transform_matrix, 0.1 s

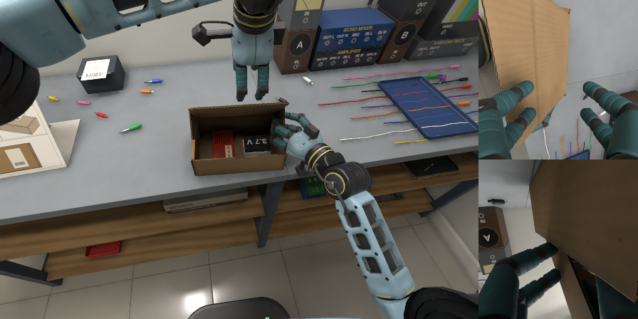R 534 -164 99, 92 37 -11, -36 93 8, 0, tips 18 -7 128, 19 7 129, -19 9 130, -19 -4 127. L 519 -77 236, 31 -1 -95, 95 -2 31, 55, tips 18 36 131, 19 -36 131, -19 -36 131, -19 36 131. Base. Head -7 53. Camera 125 -10 505, 59 -7 -80, -13 -99 0
right matrix: -0.132 -0.363 0.923 0.534 0.033 0.929 0.370 -0.164 -0.991 0.079 -0.110 0.099; gripper: 0.000; thumb: 0.018 -0.007 0.128; index: 0.019 0.007 0.129; middle: -0.019 0.009 0.130; ring: -0.019 -0.004 0.127
left matrix: 0.026 0.949 0.313 0.519 1.000 -0.024 -0.009 -0.077 -0.001 0.314 -0.950 0.236; gripper: 0.055; thumb: 0.018 0.036 0.131; index: 0.019 -0.036 0.131; middle: -0.019 -0.036 0.131; ring: -0.019 0.036 0.131
base: 0.000 0.000 0.000
head: -0.126 0.929

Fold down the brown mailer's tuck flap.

right matrix: -0.138 -0.371 0.918 0.534 0.028 0.925 0.378 -0.161 -0.990 0.078 -0.117 0.097; thumb: 0.018 0.009 0.120; index: 0.020 -0.023 0.107; middle: -0.018 -0.020 0.110; ring: -0.018 0.021 0.110
left matrix: 0.043 0.956 0.291 0.501 0.999 -0.041 -0.012 -0.076 0.001 0.291 -0.957 0.221; thumb: 0.018 0.036 0.130; middle: -0.019 -0.035 0.131; ring: -0.019 0.035 0.131
head: -0.128 0.929
